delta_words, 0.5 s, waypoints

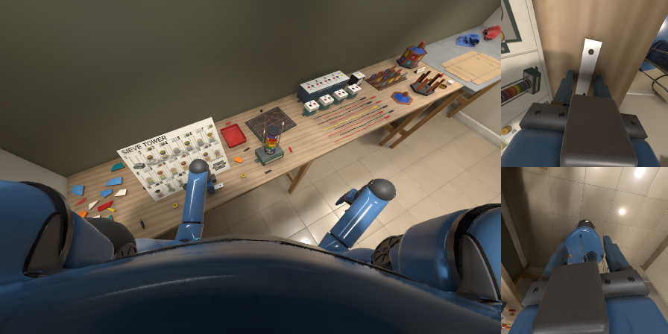R 429 741 200, 0 100 0, 73 0 -68, 69. L -211 825 328, 0 100 0, 36 0 -93, 40. Base. Camera 840, 0 87 48, 100 0 0

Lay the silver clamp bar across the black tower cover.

R right 0 L right 0 cw 1 close 40 B500500500
